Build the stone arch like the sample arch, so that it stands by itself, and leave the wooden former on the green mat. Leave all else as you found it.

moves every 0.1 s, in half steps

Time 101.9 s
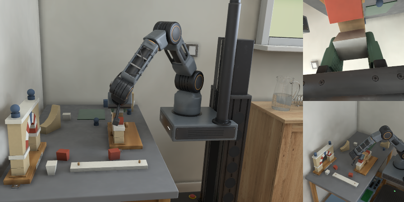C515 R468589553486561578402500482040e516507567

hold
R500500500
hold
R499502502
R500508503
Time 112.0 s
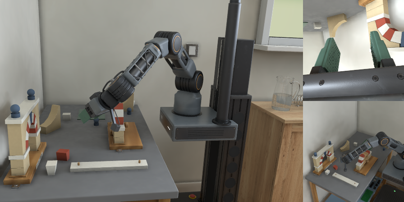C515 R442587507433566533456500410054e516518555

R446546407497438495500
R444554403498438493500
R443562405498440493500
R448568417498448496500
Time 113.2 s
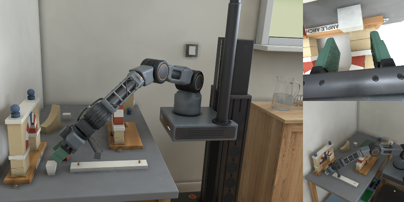C515 R423611477430571487518500402054e504545547

R493518499
R489536498
R486544498
R489538498
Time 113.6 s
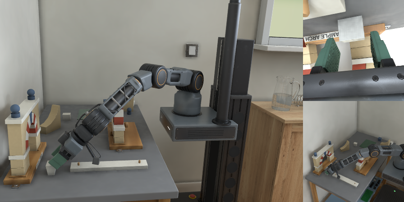C515 R421617477431571487518500402054e503552547

R490528499
R493522499500500500460
R496512499500500500460
R500506500500500500460
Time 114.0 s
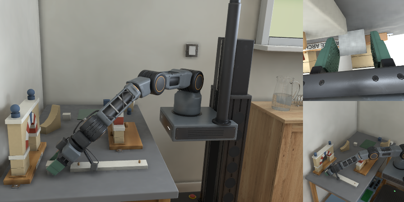C515 R420622477431571487518500402054e502557546

R500502500
R500502500500500500460
R500500500500500500460
hold
hold
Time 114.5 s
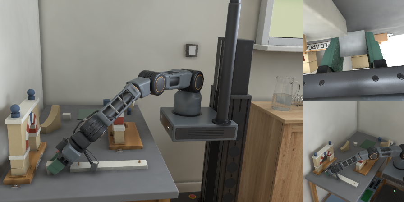C515 R420622477430571487518500402040e502558546

hold
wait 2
R500478500
R502452504500502500500
R509428524500510494500
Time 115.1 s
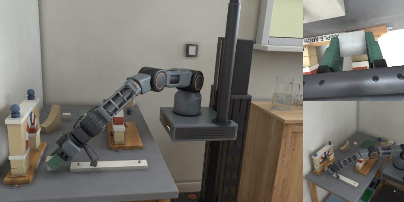C515 R420618477430571488517500402040e502554547

R516422549502520486500
R523420574501528480500
R530428593501534477500
R537434607500540473500
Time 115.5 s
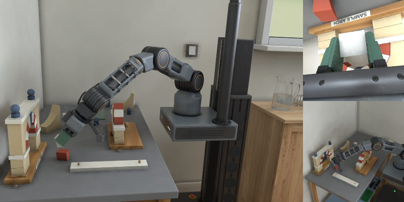C515 R425601493440580502496499400040e504533553

R540440609499542470500
R541444611495546469500
R543448612494548468500
R543452612491548468500
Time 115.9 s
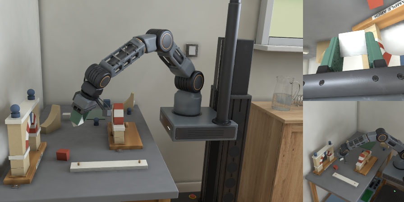C515 R434590516462591514464499407040e507515564

R541456611488548468500
R543458609485550471500
R543460609482550471500
R544462610480550474500
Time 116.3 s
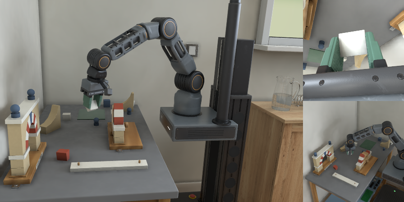C515 R443581538485598511435499424040e512503579

R543466612477550475500
R543470612477548477500
R543474612475546480500
R543482612475544483500
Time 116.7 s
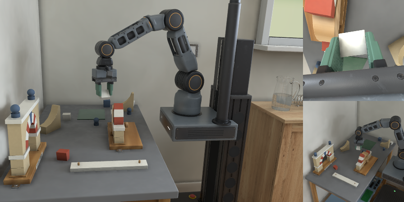C515 R452575561501600495413499451040e521493594

R542490613475542486500
R538508608478538489500
R536526598481534491500
R526550568484528494500
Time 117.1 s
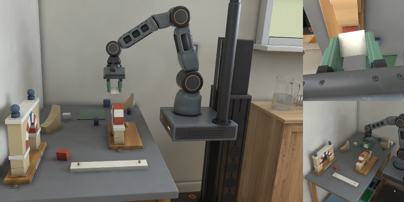C515 R460579582505598478403499475040e530489605

R517564536487520497500
R508562509
R504546498
R501524496
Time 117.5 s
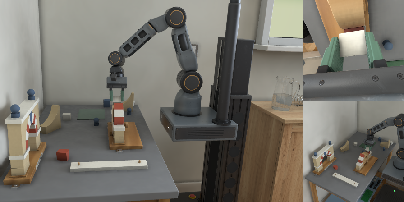C515 R462589585504596474402500482040e526490606

R500508497
hold
hold
R500508500
R500514497
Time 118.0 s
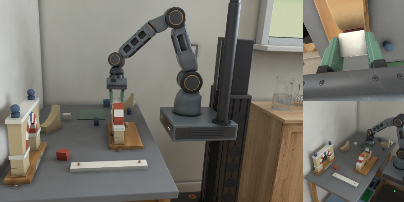C515 R462591584504597474402499481040e525490606

R501518496
R500514497
R501508498
R500504500498502499514
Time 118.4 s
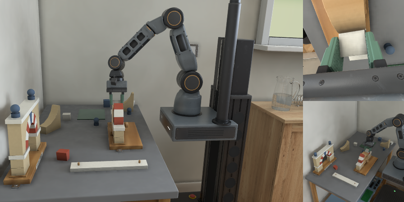C515 R462594584504597474402500481040e523491605

R500502500
R497502500500500500500
R500500500
R500500500
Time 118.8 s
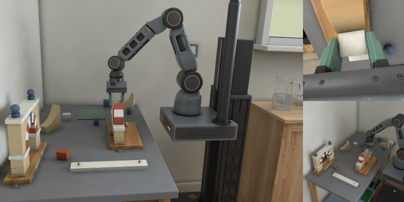C515 R462594583505596474402500482048e523491605

hold
hold
hold
R499470504
R494444510
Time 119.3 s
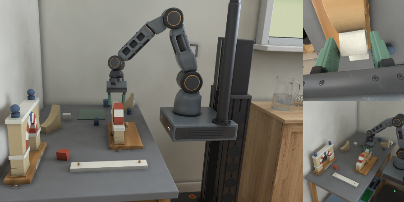C515 R462593584505596474402500482054e524491605

R477434520
R455446527
R423470536
R398494547
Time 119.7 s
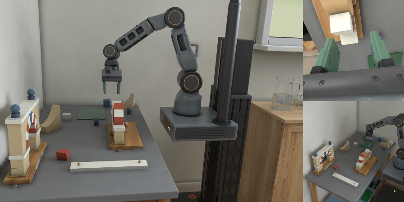C515 R453581589504596474402500482054e523491607

R384516550504500501500
R383528552511500502500
R386536552517500505500
R387544553523500507500
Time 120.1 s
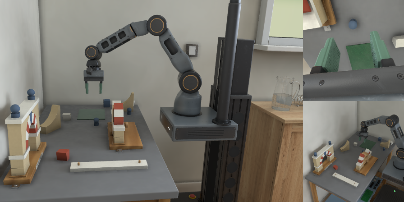C515 R432585599504598479402500482054e503501609

R389550551526500507500
R390554550529500507500
R391558548529500507500
R397564545526500507500
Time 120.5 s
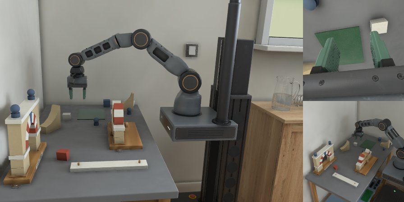C515 R406596611500600500402500481054e485519610

R413568538522498506500
R433570531517498505500
R462564520512500505500
R485554508
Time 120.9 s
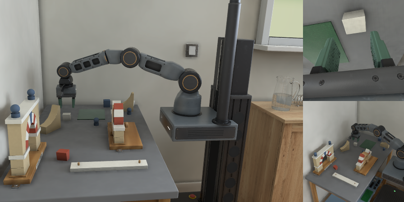C515 R392610618498599512402500481054e475540611

R496532502
hold
hold
hold
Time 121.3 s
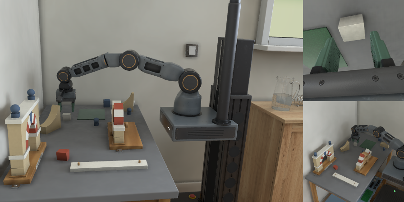C515 R391614618497599512402500481054e474543611

R500518500
R499536502
R499544502
R499536502
